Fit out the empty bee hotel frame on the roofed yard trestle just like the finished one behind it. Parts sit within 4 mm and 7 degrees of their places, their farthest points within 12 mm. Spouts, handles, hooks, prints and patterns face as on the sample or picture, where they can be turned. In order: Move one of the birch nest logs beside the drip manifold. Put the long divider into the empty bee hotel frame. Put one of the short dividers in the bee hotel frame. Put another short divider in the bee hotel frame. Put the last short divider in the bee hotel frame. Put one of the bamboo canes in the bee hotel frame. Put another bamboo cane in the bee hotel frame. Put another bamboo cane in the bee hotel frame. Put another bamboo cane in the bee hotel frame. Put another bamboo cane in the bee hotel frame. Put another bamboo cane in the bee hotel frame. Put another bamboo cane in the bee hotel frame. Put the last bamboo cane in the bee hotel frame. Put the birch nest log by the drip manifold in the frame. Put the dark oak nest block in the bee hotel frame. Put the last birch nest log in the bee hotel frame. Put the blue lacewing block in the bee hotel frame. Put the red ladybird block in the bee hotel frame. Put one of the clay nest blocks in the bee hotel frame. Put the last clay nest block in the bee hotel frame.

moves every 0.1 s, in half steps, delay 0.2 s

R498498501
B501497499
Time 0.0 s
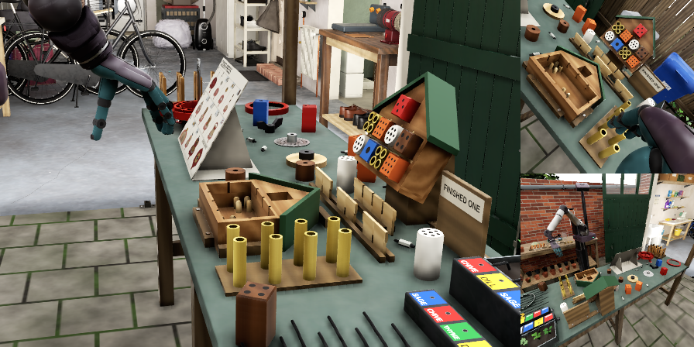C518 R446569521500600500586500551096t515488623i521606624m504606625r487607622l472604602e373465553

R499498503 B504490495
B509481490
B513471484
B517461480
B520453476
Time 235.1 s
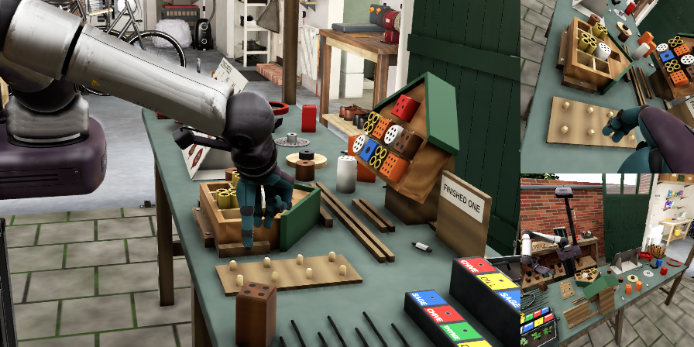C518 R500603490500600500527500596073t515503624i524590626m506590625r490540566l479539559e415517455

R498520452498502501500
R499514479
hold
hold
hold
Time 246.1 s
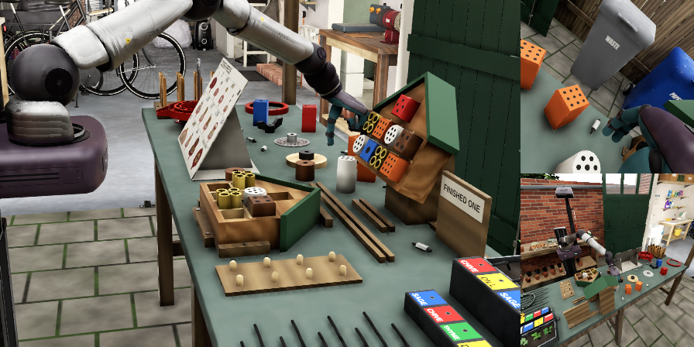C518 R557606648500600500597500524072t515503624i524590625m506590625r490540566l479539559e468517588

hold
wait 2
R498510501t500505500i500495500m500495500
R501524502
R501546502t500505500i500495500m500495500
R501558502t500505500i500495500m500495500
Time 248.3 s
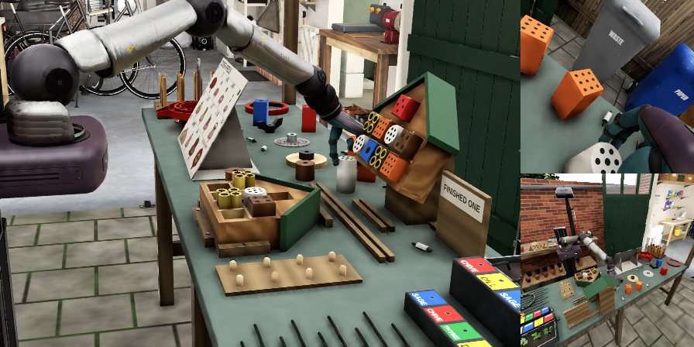C518 R558620649500600500597500524041t515518624i524573625m506574625r490540563l479539556e470526590

hold
hold
R497484499500498500500r500501498l500501498
R497466499500494500500
R496436495500488500500
R490410491500480500500r499501499l500501499
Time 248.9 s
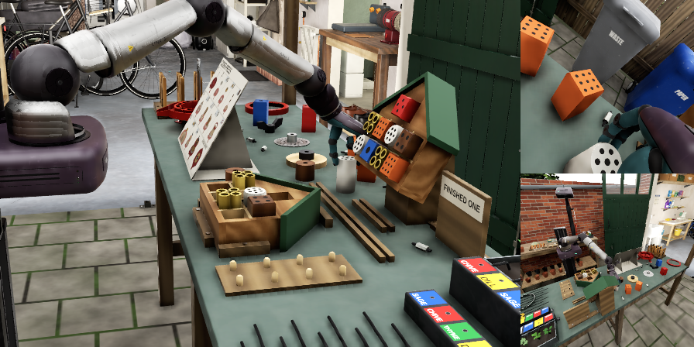C518 R558619649500600500597500524041t515518624i524573626m506574625r490540558l479540553e470525590

R474390481500468500500
R449386469500454500500
R416408449500442500500t503522495r500502499e499384382
R388434434500432500500
R365462424501426502500
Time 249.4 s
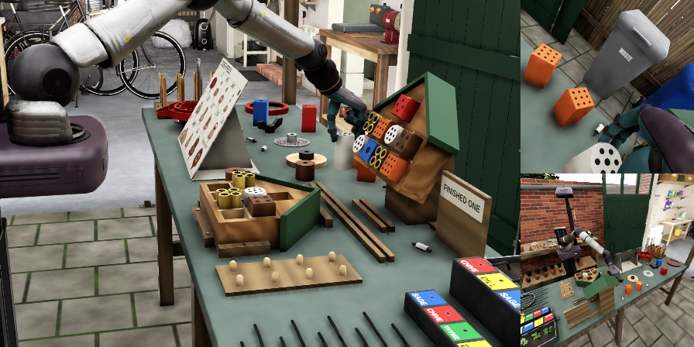C518 R554601647500600500591500541041t515518624i524573626m506574625r490541557l478541551e469509581

R355476420501424502500
R353486418501424502500
R352488416501424502500
R352486416501424502500
R351486415501424502500
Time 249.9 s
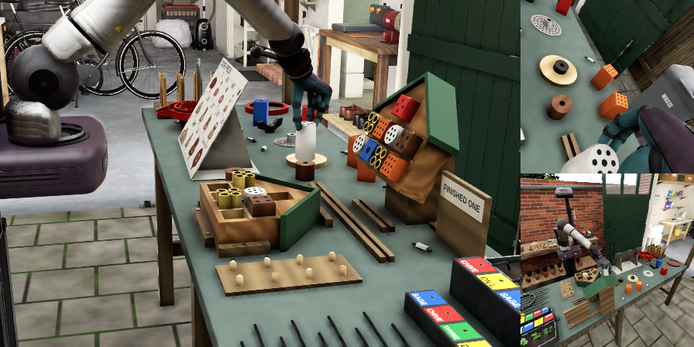C518 R526592631500600499557500582041t516518624i525573626m506574625r490543556l478541551e469490547

R354488416501424502500
R359490418501426504500e504544361
R375496427501432504500e506550384
R395504437501440504500e507552411
R428514458501456502500e510546445
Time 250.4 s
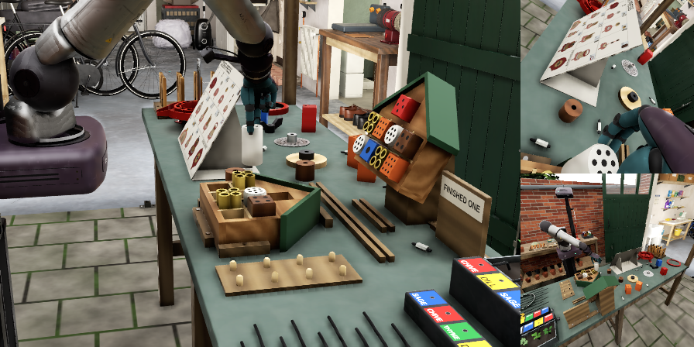C518 R494589613501600499503501600041t516518624i525573626m506574625r490543556l478541551e469492514

R455518475501470502500e515538469
R480514490501484502500t500522495i498488497
hold
hold
R497500499
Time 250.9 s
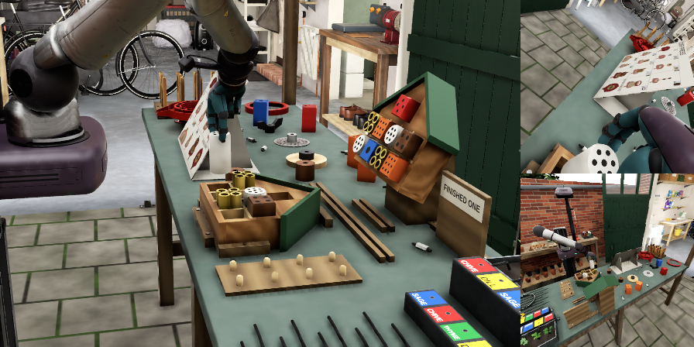C518 R479592604501600500471500596041t516518624i525573626m506574625r490543556l478541551e471501502

hold
hold
R499508498501502502500
R498520501
R498536501501502502500
R498546501
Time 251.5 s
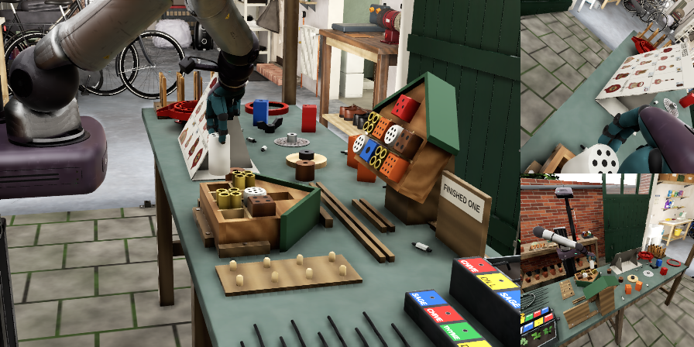C518 R479593604500600500471500596041t515518624i524573625m506574625r490543556l478541551e471502502

R497548499
R499544498
R497548499
R497554499t502522495
R497560499
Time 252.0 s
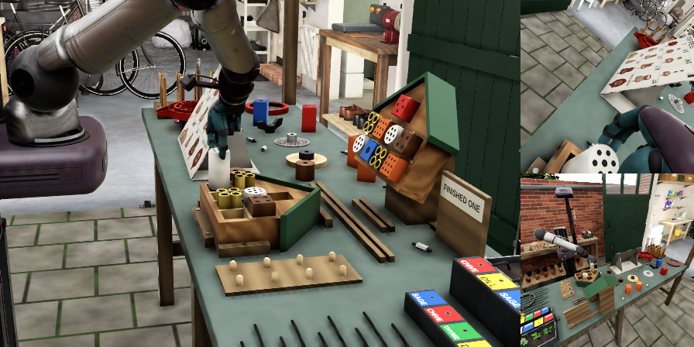C518 R479602604499600500471499596041t515518624i524573625m506574625r490543556l478541551e475506504

R497556499
R497544499
R499530498
R497516499
hold
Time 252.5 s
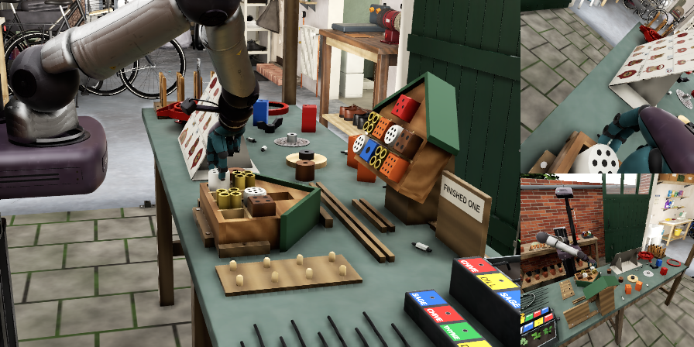C518 R479614604499600500471499596041t515518624i524573625m506574625r490543556l478541551e480512507

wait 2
R499500498t501511498i499494499m500495499
R499496498t500501500i500500501m500500501
R499488498t500498500i500502500m500502500
R499478498t500496500i500504500m500504500
R497468499t500491500i500511499m500510499r500499502l500499501
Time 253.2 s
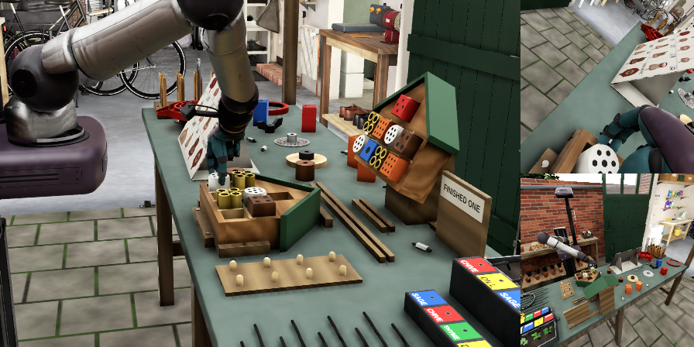C518 R479616604499600501471499596042t515517624i525573626m506574625r490543556l478541551e481513507

R490464497t500486500i499516500m500515500r500500504l501497503
R472458493t500490500r500499503l501498505
R453454487t500495500i499506500m500506500r500498506
R446464485l500500502
R453478487r500500503l500501503
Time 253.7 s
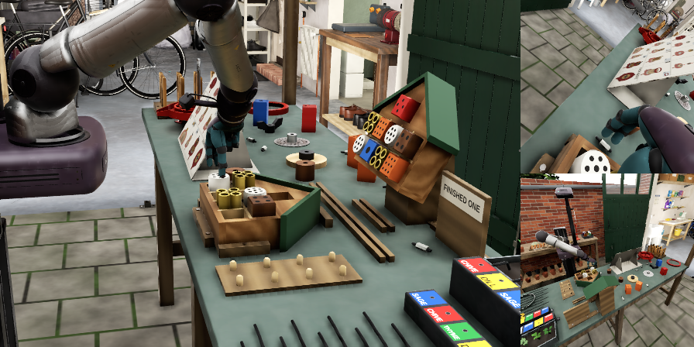C518 R477610604499600501471499596070t515504624i524589626m506589625r490542559l479539554e478509506

R472492493r500500502
Rr500500502l500500503
R496500499t500501500
Rr500500502
Rr500500501
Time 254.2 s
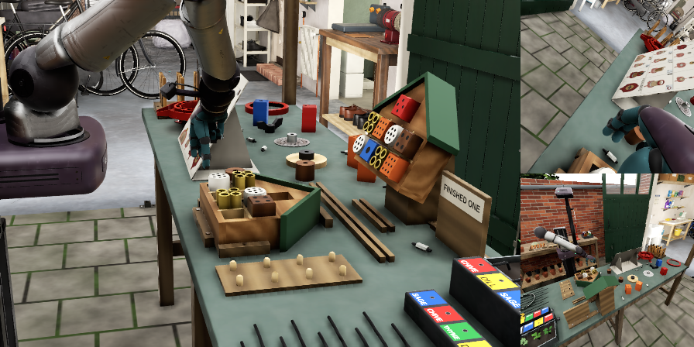C518 R469605602499600501472499596073t515503624i524590625m506590625r490541565l478539559e473503504

hold
hold
hold
R498500501
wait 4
B500503500
B500509500
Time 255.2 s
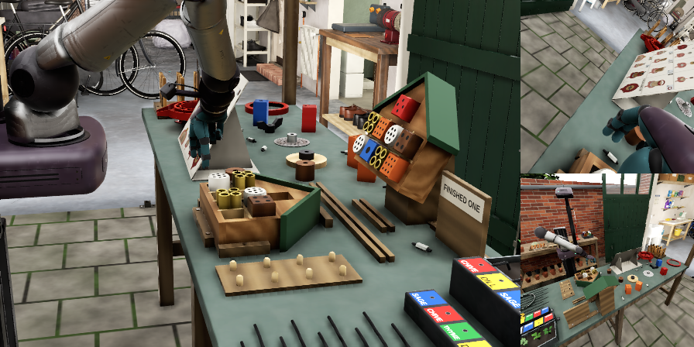C518 R469605602499600500471499596072t515503624i524590625m506590625r490541566l478539559e474503505

B500516500
B501522500
B501527500
B501533500
B501539500
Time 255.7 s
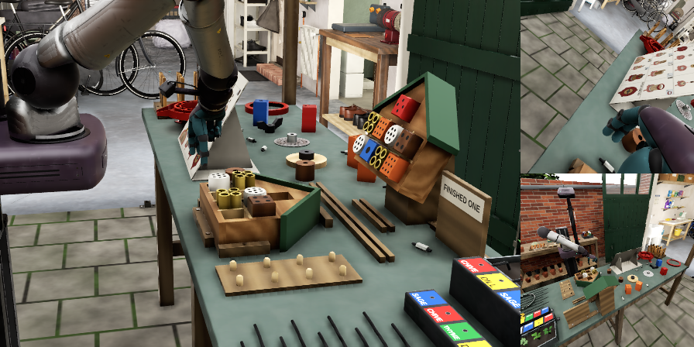C518 R468605609499600501471499596072t515503624i524590625m506590625r490541566l478539559e472503510

B502544500
B502549501
B502554501
B502558500
B502562500
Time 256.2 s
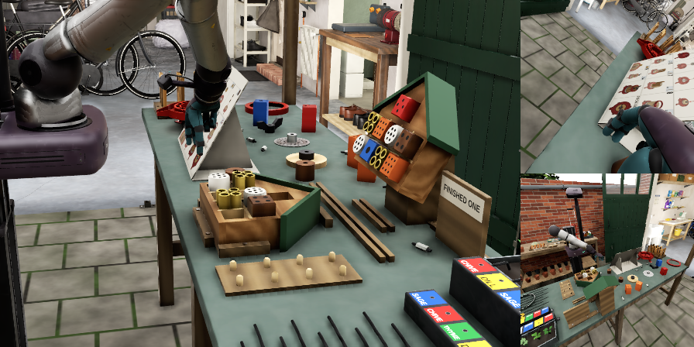C518 R463605631499600501471499596072t515503624i524590625m506590625r490541566l478539559e468503531

B502565500
B503568501
B503571501
B503573500
B502574500
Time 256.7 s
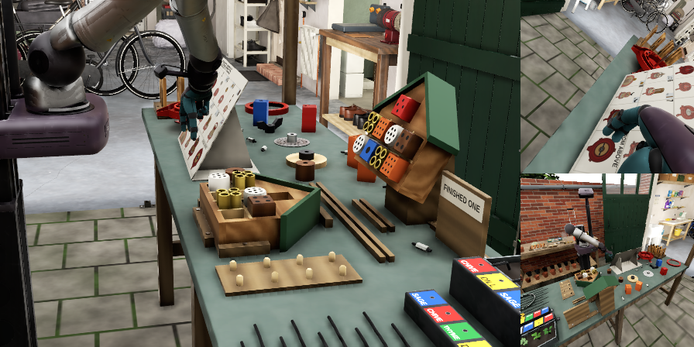C518 R457605665499600501471499596072t515503624i524590625m506590625r490541566l478539559e462503564

B502575500
B503575501
B503575500
B503574500
B502574500
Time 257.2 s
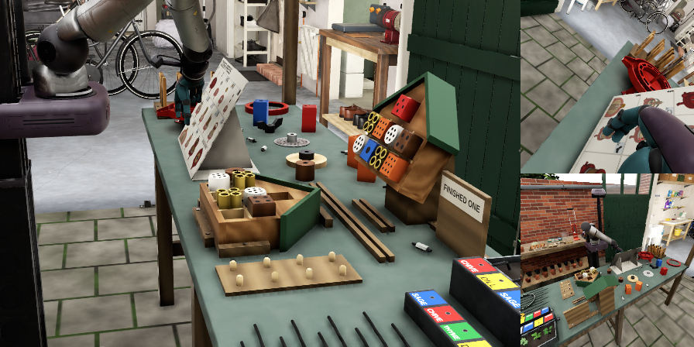C518 R449605704499600500471499596072t515503624i524590625m506590625r490541566l478539559e454503603

B502572501
B502569501
B503566500
B503563500
B502560500
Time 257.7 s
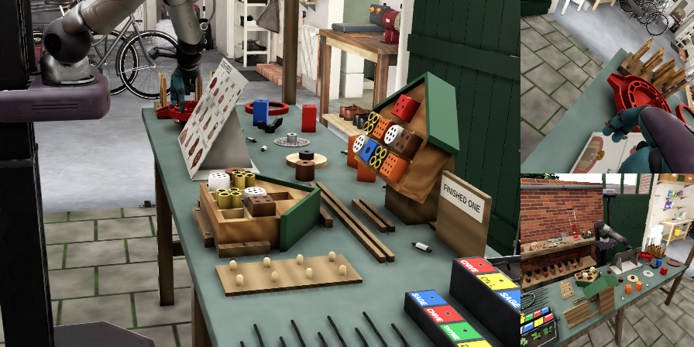C518 R441605742499600500471499596072t515503624i524590625m506590625r490541566l478539559e447503641

B502556501
B502551500
B502546500
B501541500
B501536501
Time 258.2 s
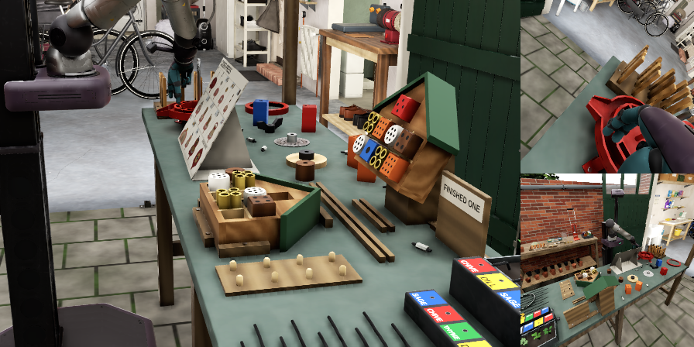C518 R435605772499600500471499596072t515503624i524590625m506590625r490541566l478539559e441503672

B501530500
B501524500
B501518500
B500511500
B500505500
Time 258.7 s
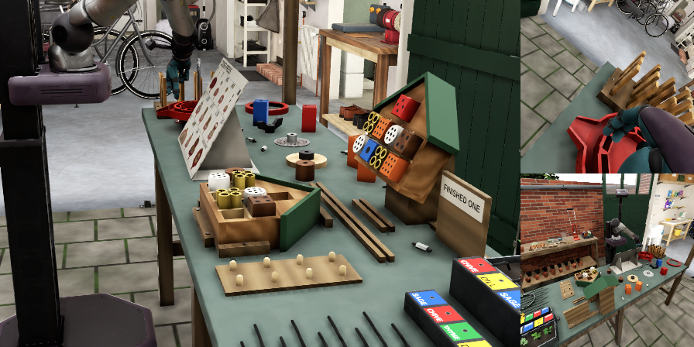C518 R432605788499600500471499596072t515503624i524590625m506590625r490541566l478539559e437503689

hold
hold
hold
hold
R497486499
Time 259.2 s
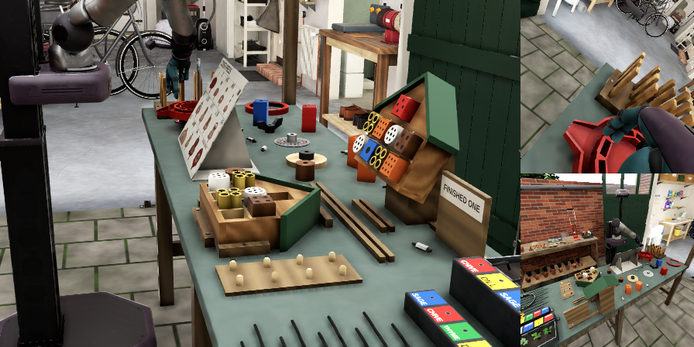C518 R431605790499600500471499596072t515503624i524590625m506590625r490541566l478539559e436503692

R497470499
R497442499500502500500
R500416500500504500500
R515392505500506500500
R532378514500508500500
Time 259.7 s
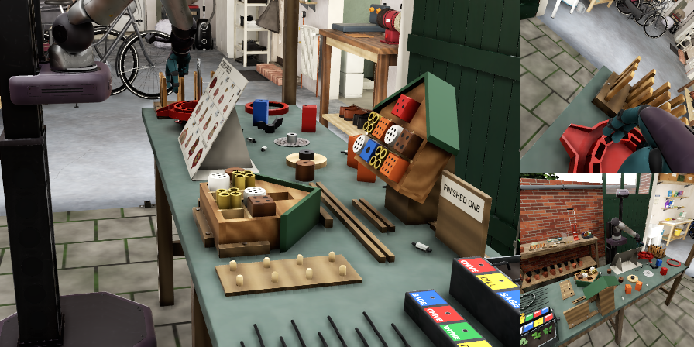C518 R431599790499600500471499596072t515503624i524590625m506590625r490541566l478539559e434501691

R555370525500512500500
R573372534500514500500
R594392543500514500500
R609424551500514500500
R619484554500514500500
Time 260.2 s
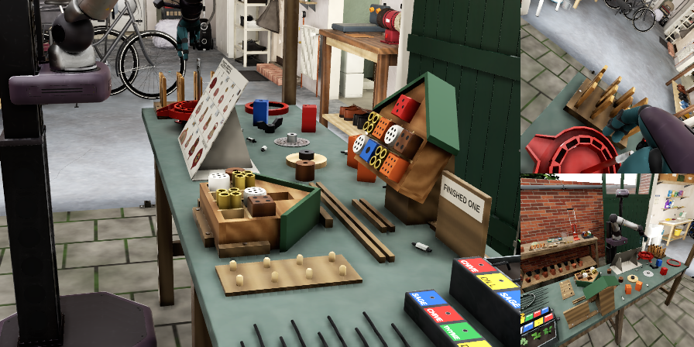C518 R442572794499600501479499598072t515503624i524590625m506590625r490541566l478539559e425492689

R623538554500514500500
R620578553499514498500e581568569
R620592553499512498500
R618596552499512498500
R618596552499512498500
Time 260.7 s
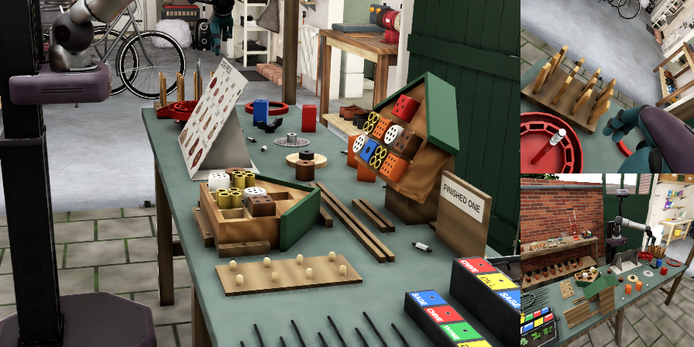C518 R468574807499600500489500599072t515503624i524590625m506590625r490541566l478539559e436498701

R616596552499512498500
R613596551501512496500
R601590545501510497500
R582580535501510497500
R552564522
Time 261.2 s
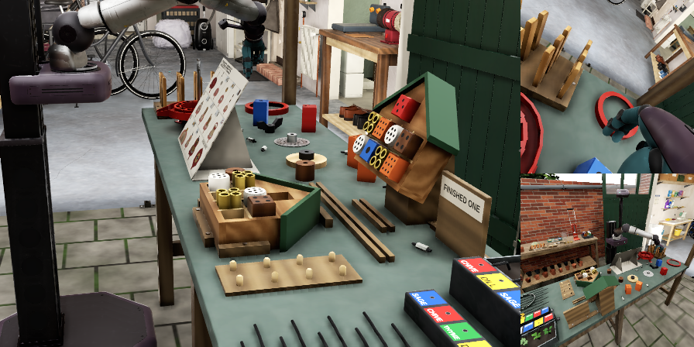C518 R495595819499600500498500600072t515503624i524590625m506590625r490541566l478539559e450517719

R527546510
R509526501499502498500
R501510497
hold
hold
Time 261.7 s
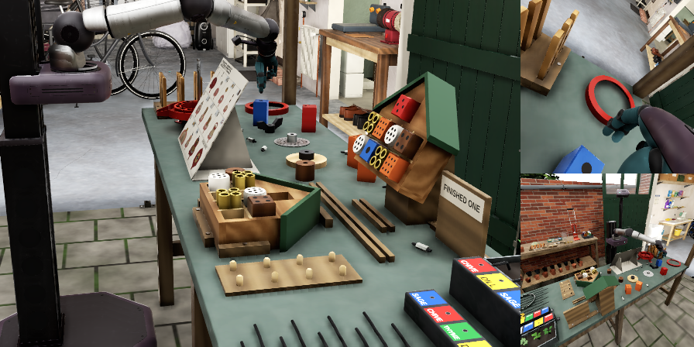C518 R504606823499600500502500600072t515503624i524590625m506590625r490541566l478539559e454530728

hold
hold
hold
R499498496
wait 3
R497508499502506499500t500505500i500495500m500495500
R497522499502512499500
R497542499500516500500t500505500i500495500m500495500
R497556499500516500500t500504500i500495500m500495500
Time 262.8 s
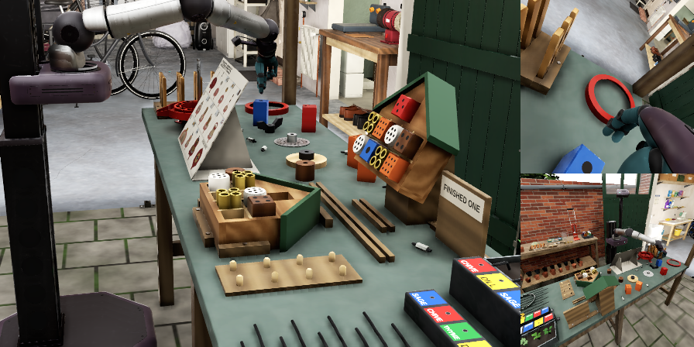C518 R504607823500600500503500600070t515504624i524589625m506589625r490541566l478539559e454530728

R496556499t500504500i500495500m500495500
R496544499t500504500i500495500m500495500
R497524499t500504500i500495500m500495500
Rt500504500i500495500m500495500
Rt500504500i500495500m500495500
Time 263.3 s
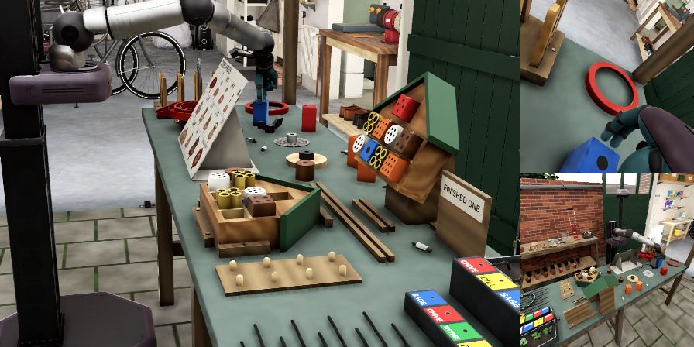C518 R504618823499600500512500599055t515511624i523581625m506581625r490541566l478539559e455533729

Rt500504500i500495500m500495500
Rt500499500i500499500m501500500
Rt500508499i500497499m500497499r500500499l501500499
Rt501517497i499493498m500494498r500500497l501500497
Rt502523496i499490498m499490497
